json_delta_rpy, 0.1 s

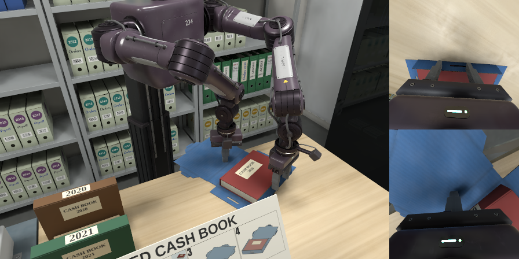R 316 17 14, -1 0 -100, 71 71 0, 0. L 545 16 40, 1 0 -100, -1 -100 0, 59. Base. Camera 821 -669 693, -58 61 -54, 74 68 -3

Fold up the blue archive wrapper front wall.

{"right": {"position": {"x": 0.2, "y": -0.1, "z": 3.8}}, "left": {"position": {"x": 4.3, "y": 0.0, "z": 3.8}}}
